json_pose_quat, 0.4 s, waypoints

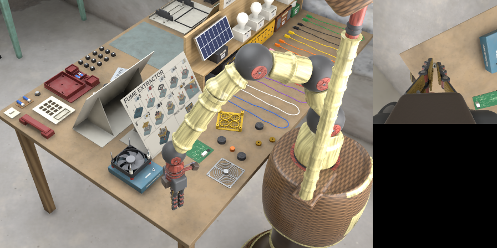R 370 414 884, -1 0 -100, 93 -38 -1, 9. Base. Camera -302 1209 2323, 44 -56 -70, -79 -61 0
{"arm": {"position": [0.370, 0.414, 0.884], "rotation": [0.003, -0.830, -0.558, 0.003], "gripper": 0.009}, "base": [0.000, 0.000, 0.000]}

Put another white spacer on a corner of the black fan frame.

{"arm": {"position": [0.503, 0.411, 0.942], "rotation": [0.000, -0.830, -0.558, 0.001], "gripper": 0.000}}
